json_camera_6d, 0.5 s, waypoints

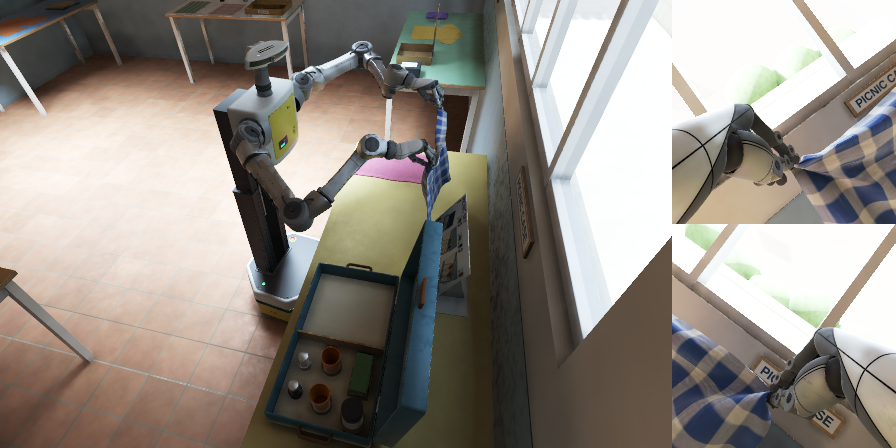R 330 -216 1357, 67 52 53, 74 -47 -47, 0, tips 17 42 135, 26 54 136, 6 53 136, -11 52 132. L 434 -504 1633, 59 75 31, -64 20 74, 0, tips 20 -57 131, 29 -61 138, 5 -42 129, -11 -51 132. Base. Camera 1326, -5 -70 -71
{"right": {"position": [0.330, -0.216, 1.357], "rotation": [-0.003, -0.710, 0.704, 0.742, -0.473, -0.475], "gripper": 0.000, "thumb": [0.017, 0.042, 0.135], "index": [0.026, 0.054, 0.136], "middle": [0.006, 0.053, 0.136], "ring": [-0.011, 0.052, 0.132]}, "left": {"position": [0.434, -0.504, 1.633], "rotation": [-0.494, 0.634, -0.595, -0.642, 0.195, 0.741], "gripper": 0.000, "thumb": [0.020, -0.057, 0.131], "index": [0.029, -0.061, 0.138], "middle": [0.005, -0.042, 0.129], "ring": [-0.011, -0.051, 0.132]}, "base": [0.000, 0.000, 0.000]}

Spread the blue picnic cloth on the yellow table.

{"right": {"position": [0.330, -0.216, 1.355], "rotation": [-0.001, -0.710, 0.704, 0.739, -0.475, -0.478], "gripper": 0.000, "thumb": [0.024, 0.086, 0.110], "index": [0.018, 0.027, 0.122], "middle": [0.005, 0.040, 0.129], "ring": [-0.011, 0.052, 0.132]}, "left": {"position": [0.434, -0.505, 1.632], "rotation": [-0.495, 0.633, -0.595, -0.641, 0.196, 0.742], "gripper": 0.000, "thumb": [0.024, -0.087, 0.111], "index": [0.018, -0.029, 0.122], "middle": [0.006, -0.042, 0.128], "ring": [-0.011, -0.052, 0.132]}, "base": [0.000, 0.001, 0.000]}
